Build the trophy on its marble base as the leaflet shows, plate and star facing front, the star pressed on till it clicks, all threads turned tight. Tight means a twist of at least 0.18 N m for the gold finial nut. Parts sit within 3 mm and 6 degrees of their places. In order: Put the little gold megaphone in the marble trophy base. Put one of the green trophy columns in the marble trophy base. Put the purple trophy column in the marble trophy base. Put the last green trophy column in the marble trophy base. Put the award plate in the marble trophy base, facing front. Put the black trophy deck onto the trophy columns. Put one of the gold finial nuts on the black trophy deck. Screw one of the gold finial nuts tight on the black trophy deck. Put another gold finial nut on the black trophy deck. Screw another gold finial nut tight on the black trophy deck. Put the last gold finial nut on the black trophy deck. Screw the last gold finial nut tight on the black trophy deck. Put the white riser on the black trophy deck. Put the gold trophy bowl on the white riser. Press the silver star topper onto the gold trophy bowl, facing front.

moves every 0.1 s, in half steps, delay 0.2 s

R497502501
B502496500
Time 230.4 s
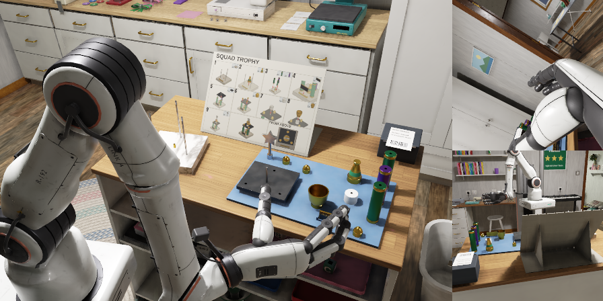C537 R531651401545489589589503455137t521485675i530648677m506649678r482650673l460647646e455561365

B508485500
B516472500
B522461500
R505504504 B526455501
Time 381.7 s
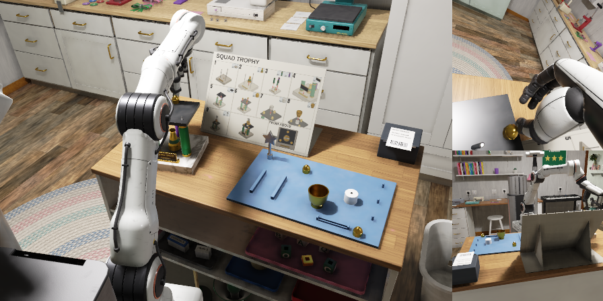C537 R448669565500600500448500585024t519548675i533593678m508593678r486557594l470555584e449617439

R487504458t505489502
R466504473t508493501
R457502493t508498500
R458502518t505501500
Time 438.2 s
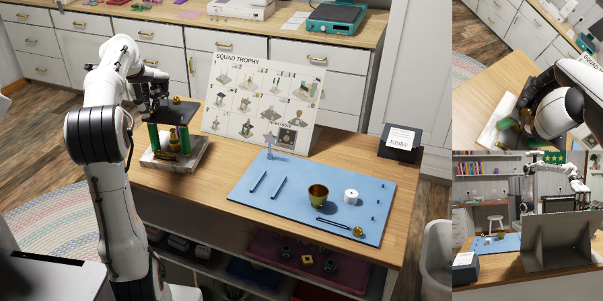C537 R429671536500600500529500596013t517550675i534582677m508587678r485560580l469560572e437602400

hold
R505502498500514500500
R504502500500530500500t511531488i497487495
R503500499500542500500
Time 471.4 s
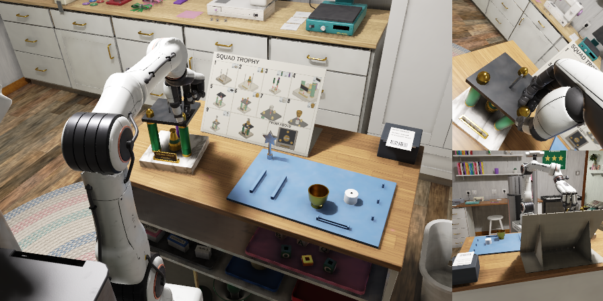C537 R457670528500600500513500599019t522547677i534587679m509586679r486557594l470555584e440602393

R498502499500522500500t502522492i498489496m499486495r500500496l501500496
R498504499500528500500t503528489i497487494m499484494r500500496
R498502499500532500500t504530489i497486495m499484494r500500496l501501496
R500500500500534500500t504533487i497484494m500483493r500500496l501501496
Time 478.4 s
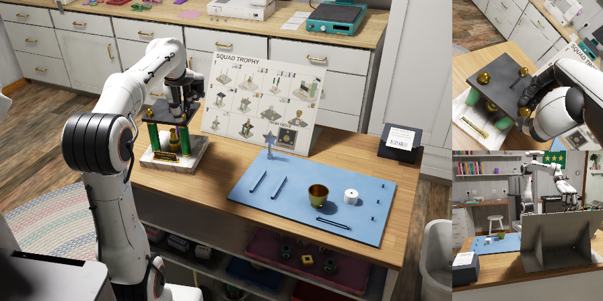C537 R456670529500600500516500599019t521546677i534586678m509587678r486557594l470556585e440602393

R498502499500534500500t502512496i499495498m500494497r500500498l500500498
R500502500500538500500t503525492i498489496m499487495r500500496l500500496
R500502500498542499500t504533488i497485494m499482492r500500496l501500496
R500502500499546497500t504531488r500500496l501501496
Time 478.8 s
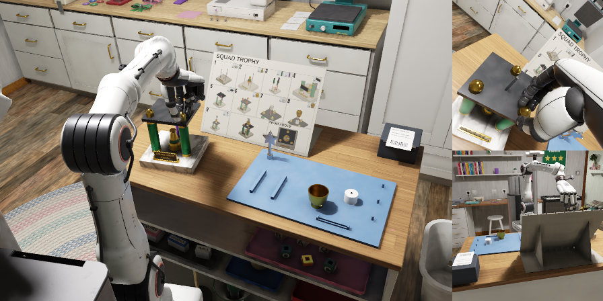C537 R456671529499600500541500591017t521548676i534584678m509588678r486557592l470556583e439602393

R502502501501548498500t505530488i497485494m499481492r500500496l501501496
R503500499500550500500r500500496
R503500499498548499500i497486495r500501496l500501497
R502500501498528499500r500501496l500501497
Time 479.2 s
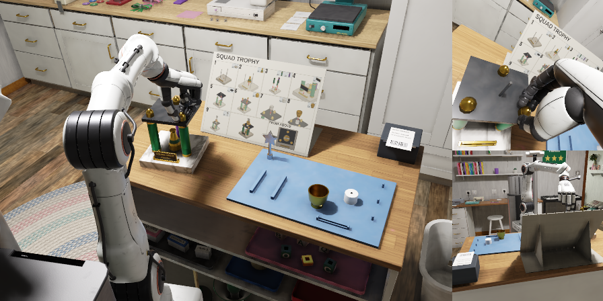C537 R456671529499600501571500570014t519550675i535583677m508586678r486557587l470557578e439602397

R503500499498510499500
Rt508530488r499501496l500501497
hold
R504500497498502499500
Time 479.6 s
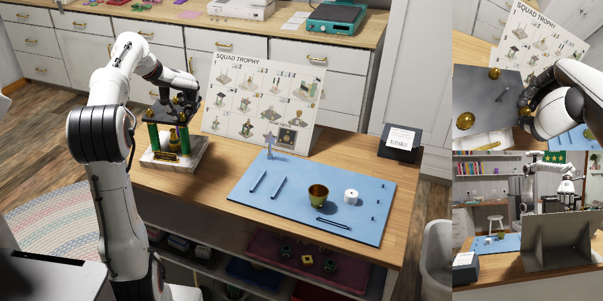C537 R456671529500600501580500561013t518550675i535583677m508586678r486558582l470558575e438602401

R504500497500516500500t509530488i496486495r500502498l500501499
R503500499500534500500
R503500499499542502500
R503502499497546501500
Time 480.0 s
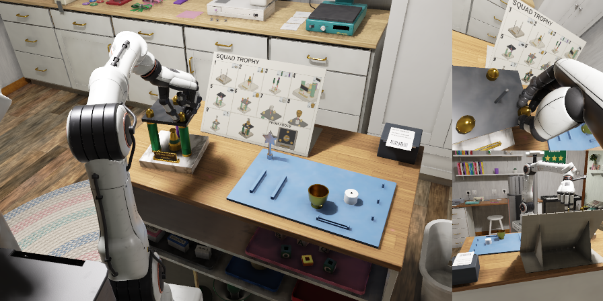C537 R456671529500600501586499550014t520550675i534583677m508586678r486560580l469559573e438603404

R504502497497546501500
R501502498498540499500
R502502496498524499500
R502502496
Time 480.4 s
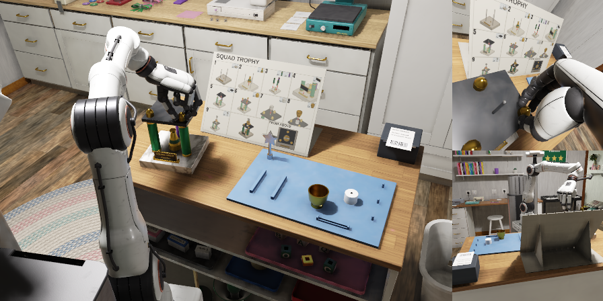C537 R456670529500600501598499520014t518550675i534583677m508586678r486560580l469559573e436605414

Rt511531488r499501499
hold
R502502496499506502500
R502502496499526502500
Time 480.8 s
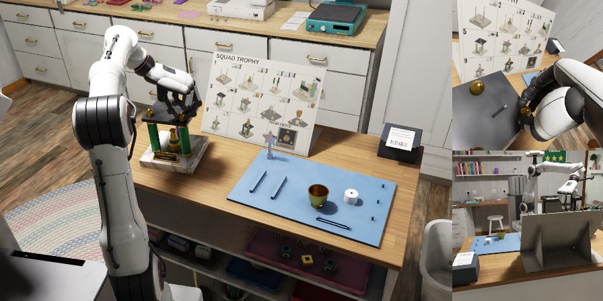C537 R456671529501600500599499517014t518550675i534583677m508586678r485561579l469559572e436606415

R502502496499546502500
R501502498499558502500
R502502496497564501500t512531488i497485494r500501500
R502502496497558501500
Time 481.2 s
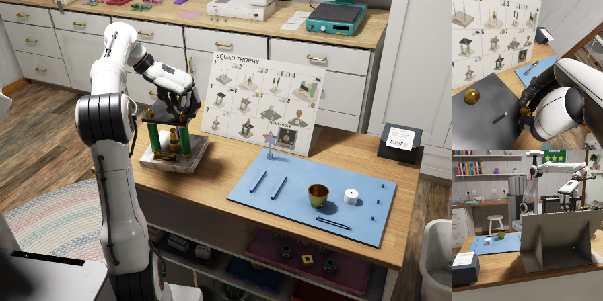C537 R456670529500600501599500488014t518550675i534583677m508586678r485561579l469560572e434609425

R501502498497550501500
R502502496499530502500t516531488i495484494
hold
hold
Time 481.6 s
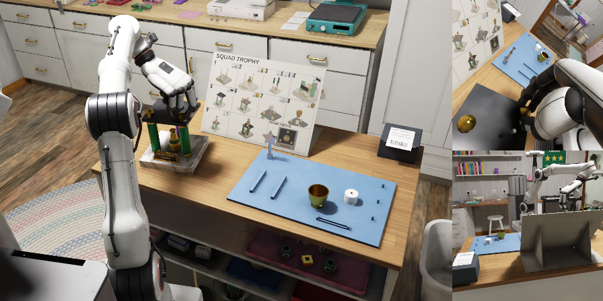C537 R456670530501600501589500455013t515550675i535583677m508585678r485561579l469560572e434615436

R502502496497502501500t514524492i496488496m500487494
Rt505508498i499496498m500496498
Rt500499500i501500500m500501500
R500502496t500499500i500501500
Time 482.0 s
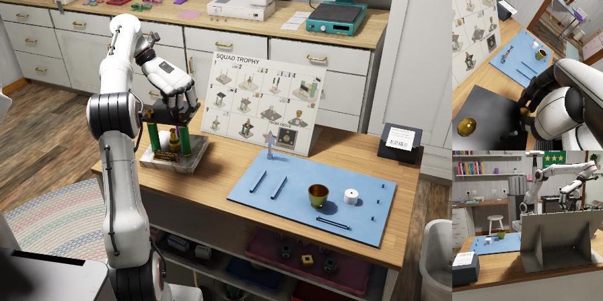C537 R456670530500600500589500455014t515549675i534583678m508585678r485561579l469560572e434616437

Rt501499500i500501500m500502500
Rt501499500i499502500m500503500
Rt502494500i500505500m500506500r500499502l500499502
Rt505491500i499509500m501506500r500500505l500500504
Rt505492501r500498505l500498505
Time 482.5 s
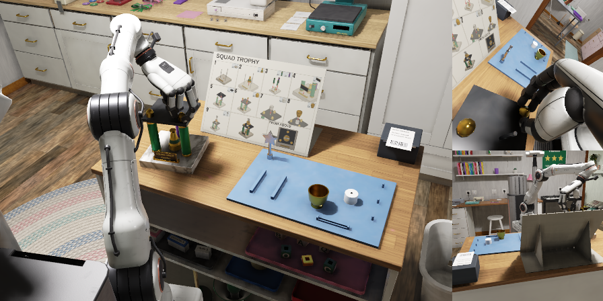C537 R456670529500600500589500454020t515547676i535587678m508588678r485561579l469559573e434616437

Rt504496501i499504500m501502500r500497509l502497508
hold
R502496496t501501500r500501505l501500504
R503490495r500500503l500500503
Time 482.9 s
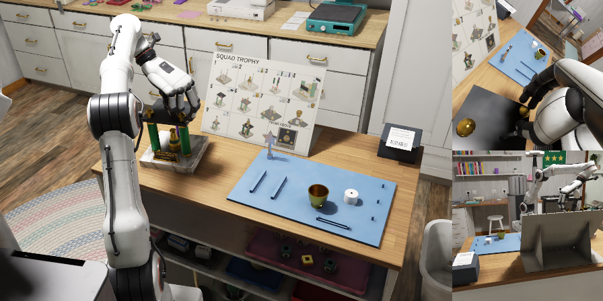C537 R456670529500600500589500454035t520538676i534595678m509594678r486558588l469556580e434616437

R502486496r500500503
R501486498500498500500t501500500r500499502
R501492498500484500500r500499502
R499498497500468500500
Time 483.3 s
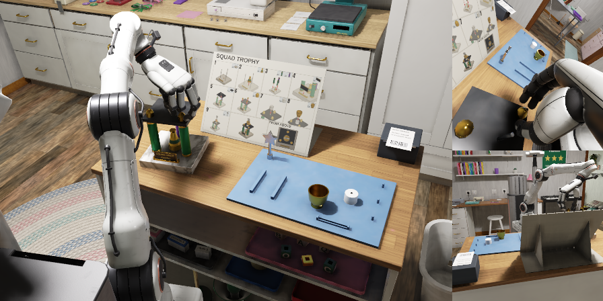C537 R456668529500600500589500454034t521539676i534594678m509594678r486558593l469556584e434616437

R500500496500456500500
R500500496502450501500
R500500496503446499500
R499500497503442499500
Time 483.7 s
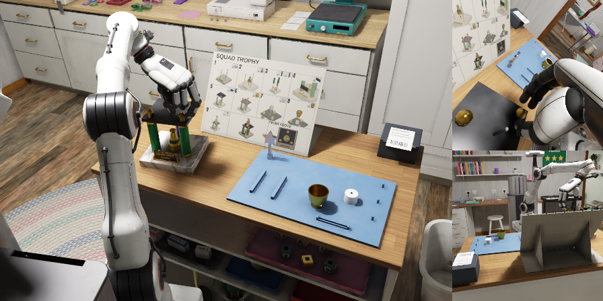C537 R456667529500600499598500479034t521539676i534594678m509594678r486557594l469556584e434610427

R499500497502438501500
R502500496502436501500
R502500496503434499500
R501500498504432500500
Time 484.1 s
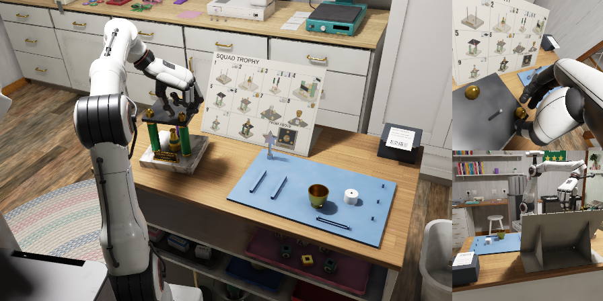C537 R456667528500600498596501529034t521539676i534594678m509594678r486557594l469556584e436605412

R499500497504434502500
R502500496504434502500
R502500496504440502500
R502500496502444501500
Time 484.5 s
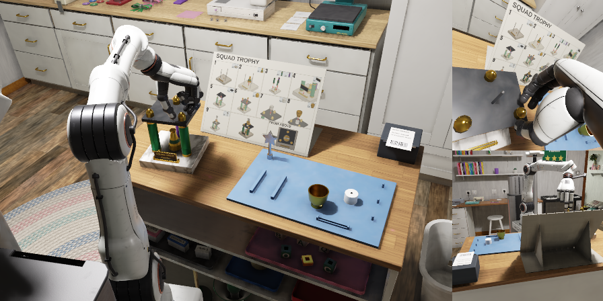C537 R456667528500600498574501568034t521539676i534594678m509594678r486557594l469556584e439602398

R501500498503452499500
R502500501504458502500
R503502499504462502500
R503502499502468501500
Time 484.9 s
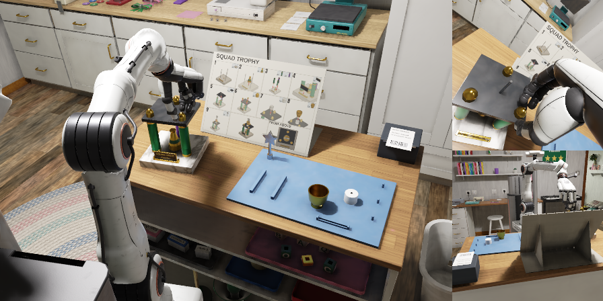C537 R456667528501600499541501591034t521539676i534594678m509594678r486557594l469556584e439602393

R501502498502470501500
R500502500502474501500
R502502501502486501500
hold
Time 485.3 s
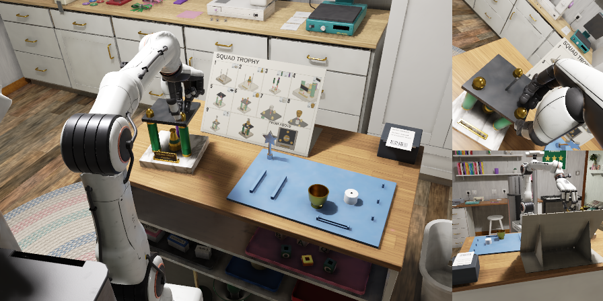C537 R456667528501600500517500599034t521539676i534594678m509594678r486557594l469556584e439602392

R501502498
R501502498499500502500
hold
R500502500
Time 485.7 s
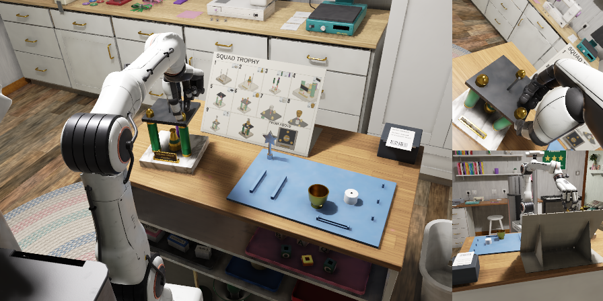C537 R457667528500600500513500599034t521539676i534594678m509594678r486557594l469556584e440602392

R500502500t500502500i500498500m500498500
R499514502t500504500i500496500m500496500
R498526504t500504500i500496500m500496500
R499522502t500504500i500496500m500496500
